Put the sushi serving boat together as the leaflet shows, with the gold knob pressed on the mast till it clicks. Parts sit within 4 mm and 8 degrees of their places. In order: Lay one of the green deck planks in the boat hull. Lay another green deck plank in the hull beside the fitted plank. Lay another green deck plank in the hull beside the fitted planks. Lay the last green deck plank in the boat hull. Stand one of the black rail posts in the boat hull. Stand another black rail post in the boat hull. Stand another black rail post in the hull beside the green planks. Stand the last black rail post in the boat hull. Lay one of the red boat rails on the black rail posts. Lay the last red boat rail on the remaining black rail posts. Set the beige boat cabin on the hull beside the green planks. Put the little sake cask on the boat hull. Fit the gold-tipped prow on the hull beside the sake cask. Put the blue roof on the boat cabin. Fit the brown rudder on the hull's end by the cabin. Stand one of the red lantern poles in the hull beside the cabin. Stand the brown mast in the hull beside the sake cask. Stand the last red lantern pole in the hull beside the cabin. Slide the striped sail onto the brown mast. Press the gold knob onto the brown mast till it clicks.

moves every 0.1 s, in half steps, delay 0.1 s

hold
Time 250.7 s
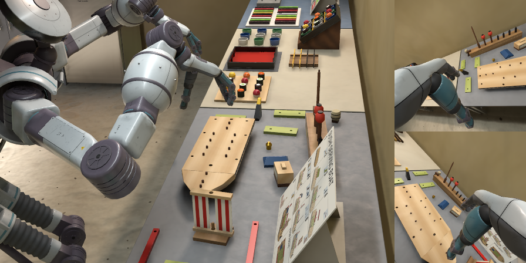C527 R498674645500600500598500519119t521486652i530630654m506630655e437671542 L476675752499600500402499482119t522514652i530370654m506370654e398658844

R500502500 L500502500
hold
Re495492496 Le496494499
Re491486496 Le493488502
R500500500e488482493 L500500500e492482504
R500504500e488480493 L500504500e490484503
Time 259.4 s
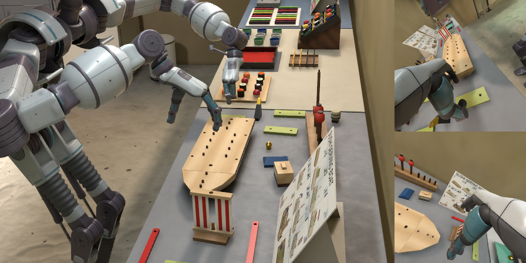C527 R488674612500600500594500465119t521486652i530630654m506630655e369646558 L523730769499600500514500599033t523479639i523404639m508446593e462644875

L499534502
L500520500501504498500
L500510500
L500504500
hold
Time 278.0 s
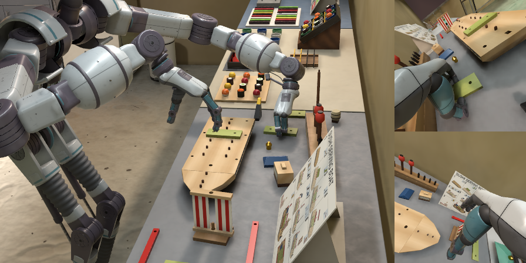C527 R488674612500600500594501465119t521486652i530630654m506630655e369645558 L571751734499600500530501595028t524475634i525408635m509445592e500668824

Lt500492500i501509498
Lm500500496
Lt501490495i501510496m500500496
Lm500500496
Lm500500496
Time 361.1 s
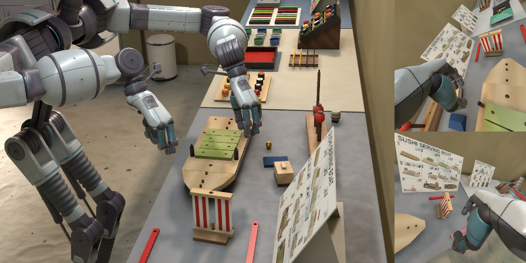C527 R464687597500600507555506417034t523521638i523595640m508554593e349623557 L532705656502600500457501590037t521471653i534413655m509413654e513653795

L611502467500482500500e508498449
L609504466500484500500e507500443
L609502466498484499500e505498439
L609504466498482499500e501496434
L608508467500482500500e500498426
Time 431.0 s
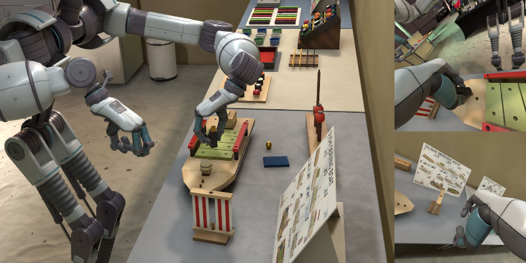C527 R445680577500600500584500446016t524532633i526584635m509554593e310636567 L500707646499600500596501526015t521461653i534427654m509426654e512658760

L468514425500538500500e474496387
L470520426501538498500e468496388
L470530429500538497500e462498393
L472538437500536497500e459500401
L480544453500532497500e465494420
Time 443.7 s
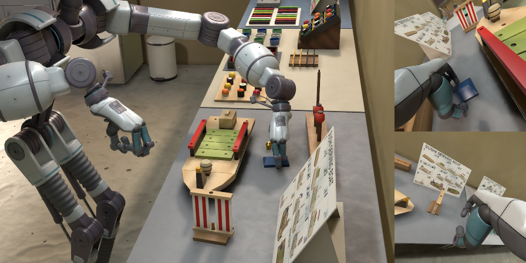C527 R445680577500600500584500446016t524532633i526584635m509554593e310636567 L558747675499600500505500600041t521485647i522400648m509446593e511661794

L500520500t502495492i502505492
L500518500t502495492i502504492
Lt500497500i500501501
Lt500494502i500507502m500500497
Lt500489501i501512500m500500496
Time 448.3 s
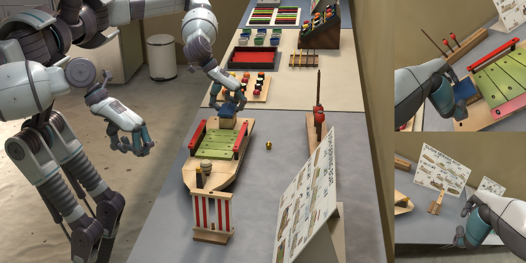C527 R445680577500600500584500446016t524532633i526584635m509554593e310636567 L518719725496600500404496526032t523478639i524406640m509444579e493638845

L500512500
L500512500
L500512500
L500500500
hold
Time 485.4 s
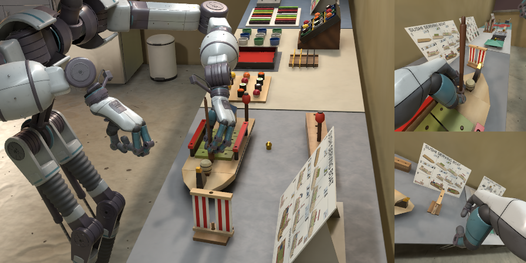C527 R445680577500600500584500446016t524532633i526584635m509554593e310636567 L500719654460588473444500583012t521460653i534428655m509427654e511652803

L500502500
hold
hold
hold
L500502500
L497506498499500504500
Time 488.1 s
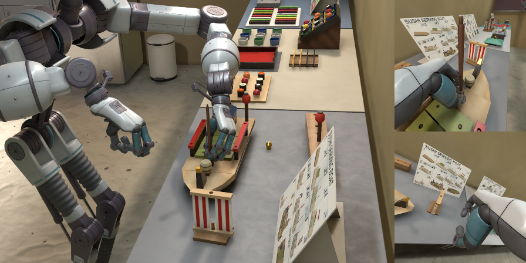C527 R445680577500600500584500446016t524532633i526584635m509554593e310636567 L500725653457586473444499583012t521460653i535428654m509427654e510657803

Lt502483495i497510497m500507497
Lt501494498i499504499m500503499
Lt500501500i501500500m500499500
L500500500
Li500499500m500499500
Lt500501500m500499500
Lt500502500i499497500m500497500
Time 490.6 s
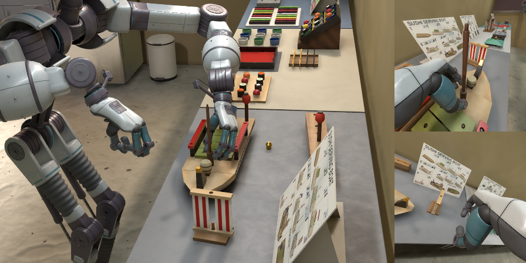C527 R445680577500600500584500446016t524532633i526584635m509554593e310636567 L502723655457586472444499583042t521474653i534411654m509411655e510655804

L533464522
L525470516
L514484508
L508494503
hold
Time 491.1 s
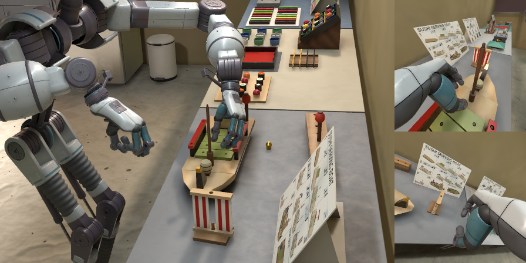C527 R445680577500600500584500446016t524532633i526584635m509554593e310636567 L509716659457586472444499583042t521474653i534411654m509411655e510651809

L500500500
Lm500499500
L500488500501500498500t500504500i500496500m500496500
L502472501502498497500t500507500i500492500m500492500e504476498
L506452502504498495500e504462501
L512438504508498493500e506454499
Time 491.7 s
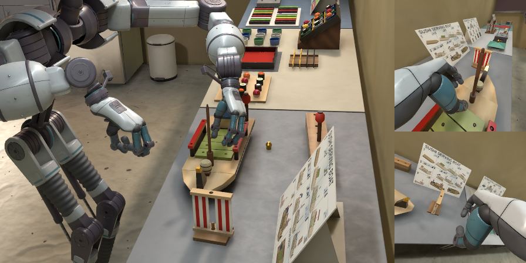C527 R446680577500600500584500446016t524532633i526584635m509554593e310636567 L509712659459587473443499582053t521478653i534405655m509405655e510649809

L530424507509496491500e504448498
L548420513510496490500e503446500
L569428518510496490500e500448503
L582444523510496490500e500458503
L593456526509494487500e500466500
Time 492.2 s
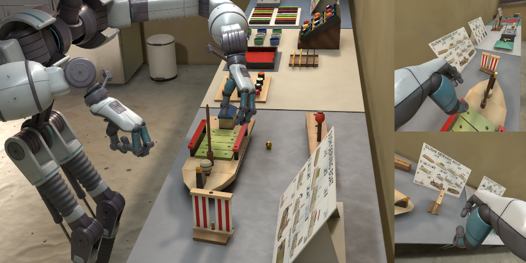C527 R445680577500600500584500446016t524532633i526584635m509554593e310636567 L521694663467592479441497580057t521480653i534403655m509403655e511636809

L597470526509494487500e500474500
L599480528509496487500e501480496
L600492529511496488500e503486490
L600494529511496488500e503488490
L602496527509494487500e505490484
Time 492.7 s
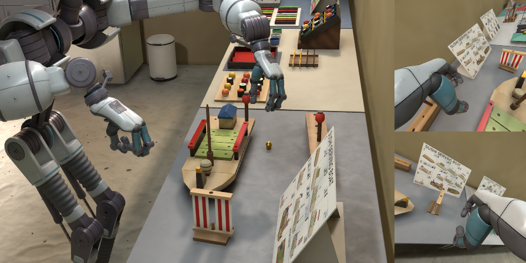C527 R445680577500600500584500446016t524532633i526584635m509554593e310636567 L547688670477596486437497578057t521480653i534403655m509403655e511630809

L602500530509494487500e503494485
L600500529509494484500e505496484
L600504529509496484500e505496479
L600508529511496485500e506498475
L602508527509494487500e506498472
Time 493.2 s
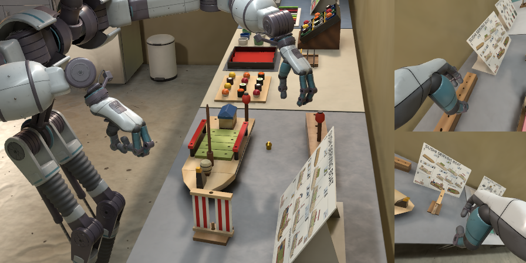C527 R445680577500600500584500446016t524532633i526584635m509554593e310636567 L574689678488599493434498575057t521480653i534403655m509403655e512629804

L594516527509494487500e507504470
L581524522507496488500e506508475
L564530517507498488500
L537532510504498491500
L515526503
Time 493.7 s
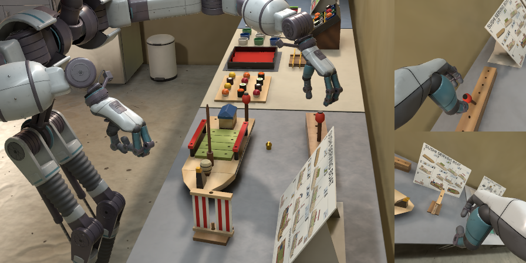C527 R445680577500600500584500446016t524532633i526584635m509554593e310636567 L595694684498600500431499572057t521480653i534403655m509403655e514630797

L502518501
L500512500
hold
L500504500
hold
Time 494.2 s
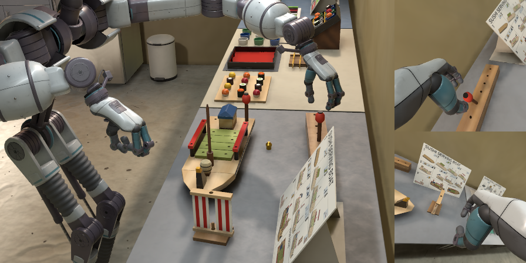C527 R445680577500600500584500446016t524532633i526584635m509554593e310636567 L596698684499600500431500572057t521480653i534403655m509403655e514632796

hold
L500508500t501494500i500503500m500503500
L500518500t501492500i500505500m500505500
L501532498t500493500i500505500m500505500
L501540498t500495500i500505500m500505500
L500544500t500496500i500505500m500505500e501514496
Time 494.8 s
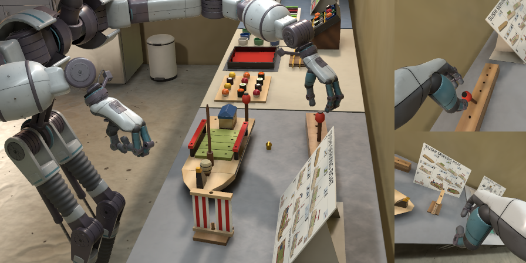C527 R445680577500600500584500446016t524532633i526584635m509554593e310636567 L596701684499600500431500572045t522473653i534407655m509407655e514634796

L500540500t500496500i500505500m500505500
L498532499t500496500i500505500m500505500
L498528499t500496500i500505500m500505500
Lt500496500i500505500m500505500
L500504500t500496500i500505500m500505500
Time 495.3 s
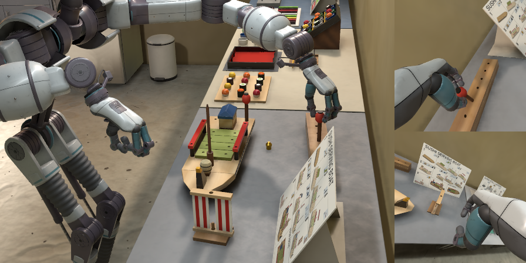C527 R445680577500600500584500446016t524532633i526584635m509554593e310636567 L596711684499600500431500572032t522468654i534415655m509415655e514638795

Lt500496500i500505500m500505500
Lt499500500i500505500m500505500
Lt500495498i500501499m500502499
Lt501488497i499503499m500503498
Lt502481495i499505498m499506497
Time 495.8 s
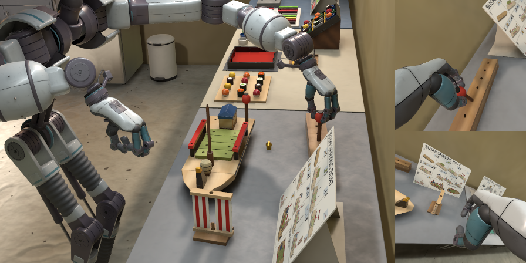C527 R445680577500600500584500446016t524532633i526584635m509554593e310636567 L596711684499600500431500572025t521466654i534421655m509421655e514638795

Lt501482495i499508498m499507497
Li499509498m499509497
hold
hold
L500486500
L500468500
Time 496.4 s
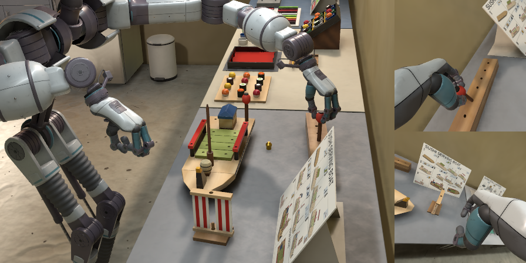C527 R445680577500600500584500446016t524532633i526584635m509554593e310636567 L596711684499600500431500572022t522463653i534420655m508420654e514638795

L500444500500502500500
L495428504500506500500e499466509
L489412509500510500500e497458518
L478398516500512500500e494454528
L461402526502514501500e489458542
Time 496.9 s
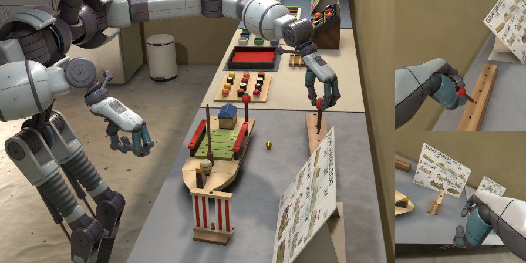C527 R446680577500600500584500446016t524532633i526584635m509554593e309636567 L596696685500600499433500575022t522463653i534420655m508420654e514631798

L448406534502514501500e484460555
L433426545502514501500e479468569
L421444551499514502500e474478580
L413456558499514502500
L408472562500514503500
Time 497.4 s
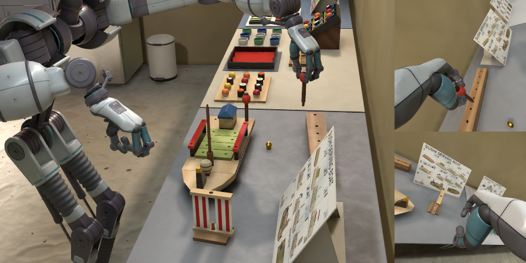C527 R445680577500600500584500446016t524532633i526584635m509554593e309636567 L581675694501600500443500582022t522463653i534420655m508420654e509622814

L405488562500514503500e463498584
L404492561500514503500
L404498561500514503500
L404498561500514503500
L402500562500514503500e449502577
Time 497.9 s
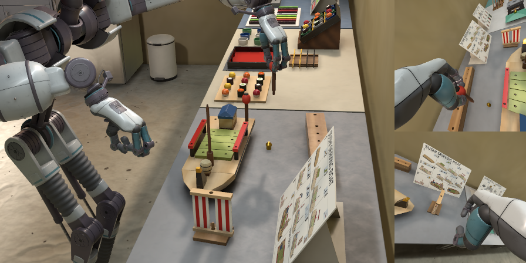C527 R445680577500600500584500446016t524532633i526584635m509554593e309636567 L557670710501600500454501589022t522463653i534420655m508420654e498622836

L402502562502514504500
L402506562502514504500
L404512561500514503500
L406522560500514503500
L409534560500514503500e437516563
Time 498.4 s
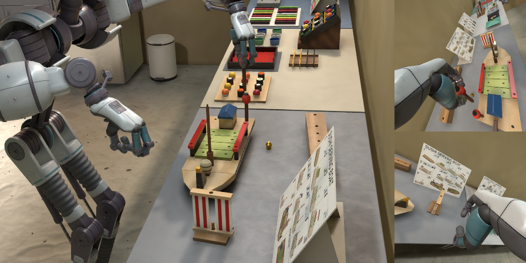C527 R445680577500600500584500446016t524532633i526584635m509554593e309636567 L531671725501600500465501594022t522463653i534420655m508420654e484625856

L415552555500514503500e438518558
L425568549500514503500e442522549
L440584538500514503500
L454592529500514503500
L471594519500512503500
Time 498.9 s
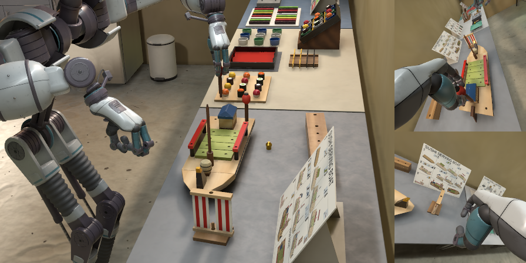C527 R445680577501600500584499446016t524532633i526584635m509554593e309635567 L511685739501600500477501597022t522463653i534420655m508420654e469630871

L486580509500510503500
L495558504
L497538500
L498520499500502500500
L500512500
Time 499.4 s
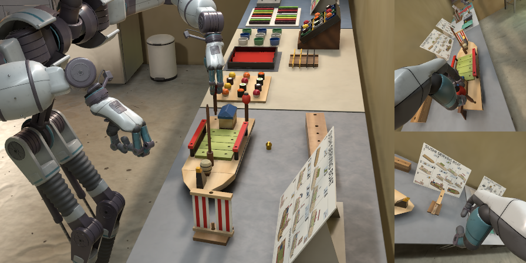C527 R446680577500600500584500446016t524532633i526584635m509554593e309636567 L507703741499600500483500599022t522463653i534420655m508420654e467635872

Lt500484496i498509497m500508497
L500502500
hold
hold
hold
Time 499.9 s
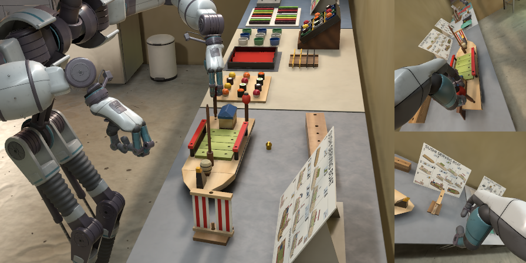C527 R445680577500600500584500446016t524532633i526584635m509554593e309635567 L507705741499600500484500599022t521463653i533421654m509420654e467636872

L500502503497500500500
L501506506494500501500
L501508506
L500508503
L500506500499500502500
L500506500
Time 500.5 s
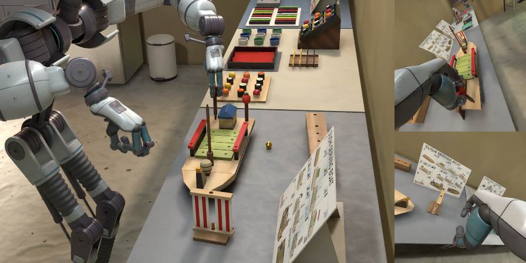C527 R445680577500600500584500446016t524532633i526584635m509554593e309635567 L507706742499600498484502599022t521463653i533421654m509420654e465636873

L500508500
L500510500
L500510500
L500510500
L500510500
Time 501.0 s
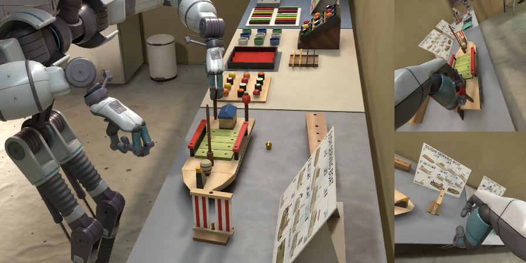C527 R445680577500600500584500446016t524532633i526584635m509554593e309635567 L507708742498600497484503599022t521463653i533421654m509420654e465637873

L500512500
L500512500
L500512500
L500508500
hold
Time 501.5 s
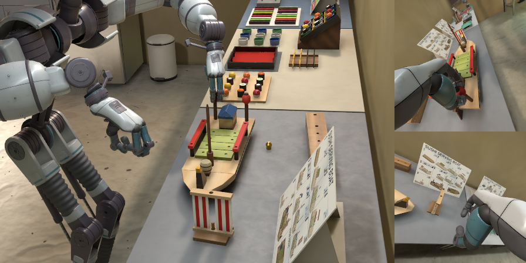C527 R445680577500600500584500446016t524532633i526584635m509554593e309635567 L507711742498600497484502599022t521463653i533421654m509421654e466637873

L500500500
hold
hold
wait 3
Rt500499502i499502503m500500501
Rt500493510i499511512m499502514
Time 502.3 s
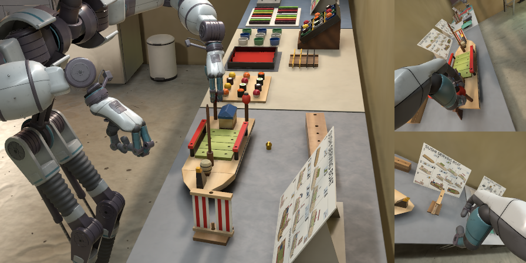C527 R445680577500600500584500446016t524532633i526584635m509554593e309635567 L507711742498600497484502599022t521463653i533421654m509421654e466637873

Rt501480519i501528519m498512538
Rt501467517i504537514m499547555
Rt498465508i506530504m501571543
Rt497476500i507514499m502551520
Rt497488498i505505499m502528501
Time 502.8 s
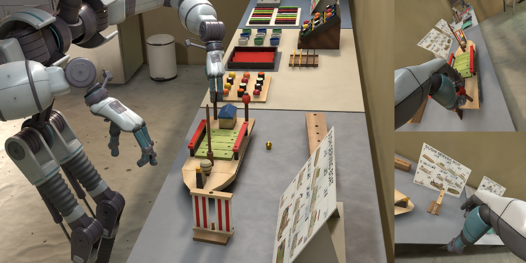C527 R445680577500600500584500446105t524494654i530627654m508612655e309635567 L507711742498600497484502599022t521463653i533421654m509421654e466637873

Rm501512499
hold
R504500501500502500500t500503501i500496501m500494500 Lt501492498i499504499m500504499
R512500501500508500500t500507501i500493501m500488500 Lt500499500i500501500m500501500
R524500500500514500500t500510501i500490500m500489500 Lt500501500i500499500m500499500
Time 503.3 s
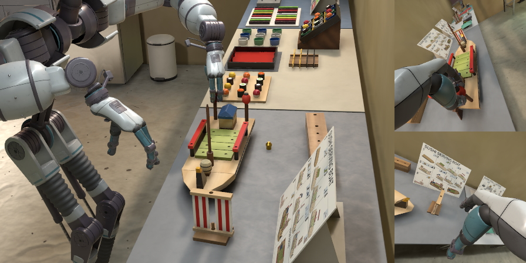C527 R446680577500600500584500445116t522488653i533626655m509624654e310635567 L507711742498600497484502599023t521464653i533420654m509420655e466637873

R534500500500520500500t500510500i500490500m500491500 L501500498
R544500500500526500500t499510500i500491500m500491500 Lt500500499i500499500m500499500
R553500502500532500500t499510500i500491500m500490500 L500498500t500501500i500499500m500499500
R559500501500536500500t500510500i500490500m500489500 Lt500505500i500495500m500495500
R560502502499538502500t500511500i500489500m500489500 L500498500t500510500i500491500m500491500
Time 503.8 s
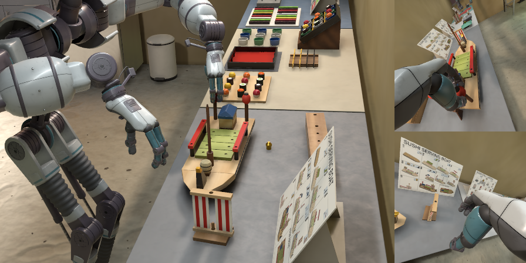C527 R456680577501600500569500428083t521505653i533610655m509608654e324632562 L507711742498600497484502599027t521466653i533418655m509418655e466637873

R562502500499538502500t500511500i500489500m500489500 L500492500i500491500m500491500
R562504503499538502500t500510500i500489500m500495500 L502482501i500495500
R560506502500538500500t500509500i500496500m500495500e608476492 L502464501
R560508502498538499500t500502500i500496500e602480496 L500446500500498500500
R560508499497538500500t500502500m500497500e606482501 L500430510500494500500
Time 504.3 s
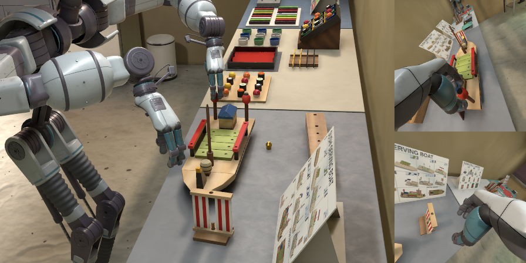C527 R472681577500600501541501409054t521521653i533596655m509595655e351628557 L507705742498600497484503599046t521475653i533409655m509408655e465636873

R559514501499538502500m500499500e604490504 L506422529502486501500
R559516501499538502500t501507499i500496499m500497499 L510432547502482501500
R558518502500538500500t500502500i500499500m501500500 L514452559500482500500
R555526503499536502500m500501500 L513480557500484500500
R552532503497536500500 L509492541502490501500
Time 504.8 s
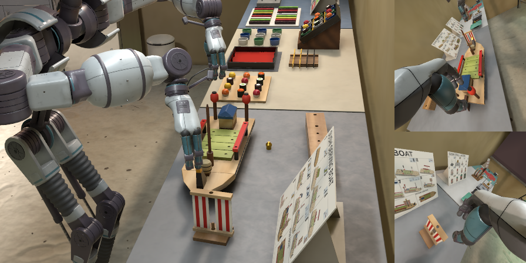C527 R487685577500600501507501400048t522524653i533592655m509592654e377625558 L509689752499600497472502596046t521475653i533409655m509408655e456633879

R546540501497538500500 L507500525502494501500
R538546498500538500500 L505500514
R526548499500534500500e557510517 L502500507500498500500
R514544501500528500500e544496515
R507534500498520499500e529486511
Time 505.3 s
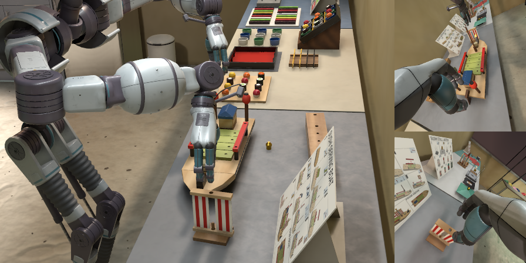C527 R497696577500600500475500403049t521523653i533593655m509594654e396628563 L510689757498600498467502595046t521475653i533409655m509408655e451633882

R503524500498512499500e517488507
R500518500500506500500e509490504
R500514500e508490503
R500506500e503488502
R500502500
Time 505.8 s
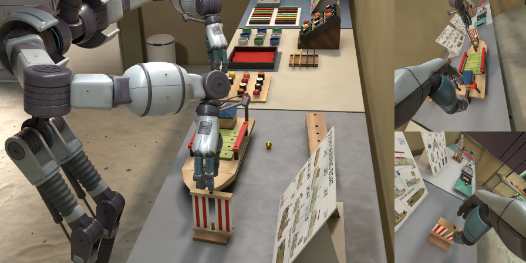C527 R498702577500600500467500406049t521523653i533593655m509594654e401625565 L510689757499600498467502595046t521475653i533409655m509408655e450633882

hold
hold
hold
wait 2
R499508502t500504500i500496500m500497500
R499516502t500505500i500495500m500495500
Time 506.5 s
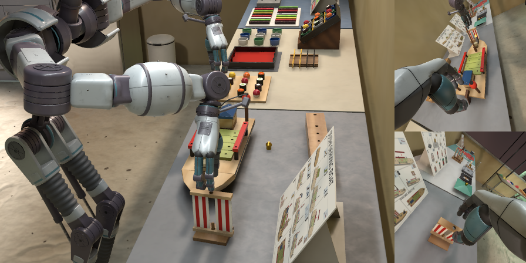C527 R498702577500600500467500405049t521523653i533593655m509594654e401625565 L510689757499600498467502595046t521475653i533409655m509408655e450633882

R499526502t500505500i500494500
R500532500t500504500i500494500m500495500
R500538500t500504500i500494500m500495500
R500536500t500504500i500494500m500495500
R500528500t500504500i500494500m500495500
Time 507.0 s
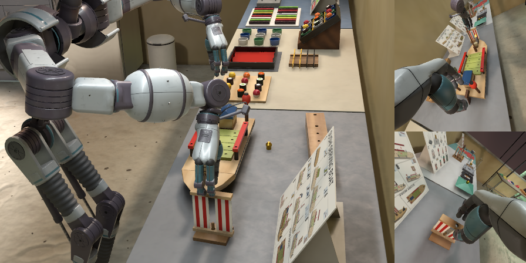C527 R497709578500600500467500405035t522530653i533584655m509586654e402628565 L510689757499600498467502595046t521475653i533409655m509408655e450633882

R500520500t500505500i500494500m500495500
R500512500t500505500i500494500m500495500
Rt500505500i500494500m500495500
Rt500502500i500499500m500495500
Rt500500499m500495500
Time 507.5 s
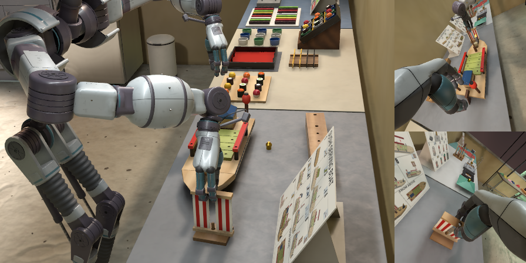C527 R497713578500600500467500405021t522536654i533576655m509578654e403630565 L510689757499600498467502595046t521475653i533409655m509408655e450633882

Rm500495500
Rt500508498i500494498m500499499
Rt501519496i499490497m500496497
Rt502527492i498487496m499492495
Rt503527492i498486496m499489495
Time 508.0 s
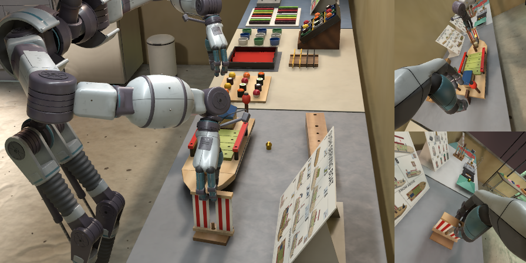C527 R497713578500600500467500405017t521537653i534574655m509575654e403630565 L510689757499600498467502595046t521475653i533409655m509408655e450633882

Ri498486495m499488495
hold
hold
R500484500
R500466500
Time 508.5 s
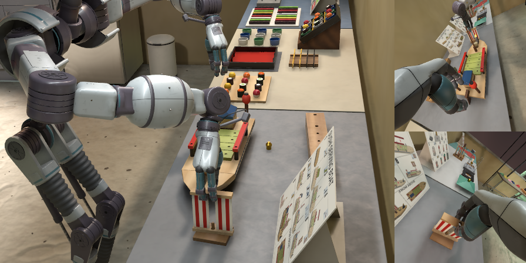C527 R497713578500600500467500405015t521538653i534574655m509575654e403630565 L510689757499600498467502595046t521475653i533409655m509408655e450633882

R500444500500498500500
R499430502500494500500
R500412503500482500500e479460495
R500400503499468502500e464450491
R499394504499462502500e461452492
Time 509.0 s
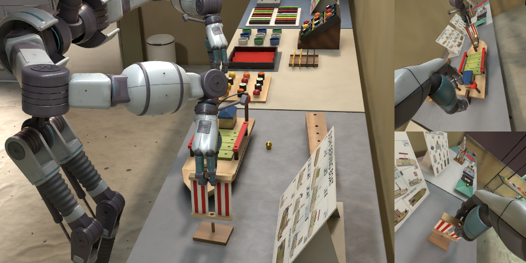C527 R497698578500600500473500404015t521538653i534574655m509575654e399623564 L510689757499600498467502595046t521475653i533409655m509408655e450633882

R500392507500462500500t505525491i497486495e459456492
R499394512500462500500
R501390516500460500500
R501396523502460501500
R500398527502462501500
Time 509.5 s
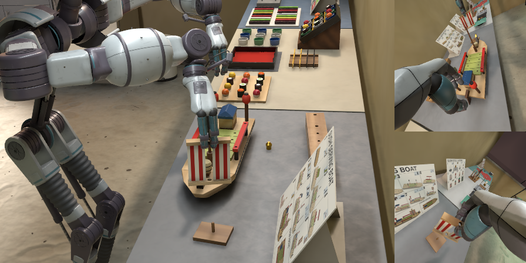C527 R497670580500600499508499400015t522538653i534574655m509575654e389612563 L510689757499600498467502595046t521475653i533409655m509408655e450633882

R500398534500462500500e476464502
R501400543500460500500e476462502
R500406554501460498500
R501412563501462498500
R502430576500462500500
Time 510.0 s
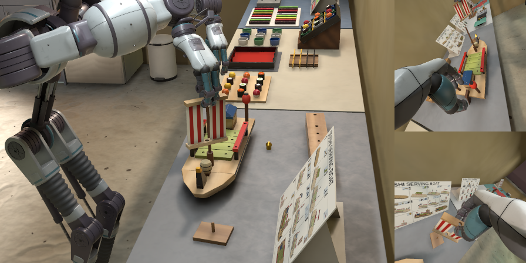C527 R498644590500600499542499409015t522538653i534574655m509575654e383604563 L510689757499600498467502595046t521475653i533409655m509408655e450633882

R502444588502462501500
R501462597502460501500e515478511
R500476604500460500500e517480510
R501490607500462500500e522482511
R503500608503462500500
